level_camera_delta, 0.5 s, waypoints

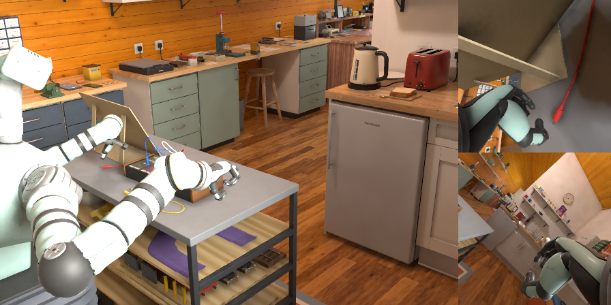R -15 497 1063, 36 87 35, 62 -50 60, 12, tips 14 22 90, 14 56 91, 6 37 62. L -531 703 1851, -46 89 1, 1 2 -100, 12, tips 14 -22 90, 15 -56 91, 5 -36 62. Base. Camera 748, -1 35 94, 100 4 0

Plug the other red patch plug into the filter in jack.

R500500500500500500501t500500500i500500500m499500499 L505546495500497501501t500500500i500500500m500500500
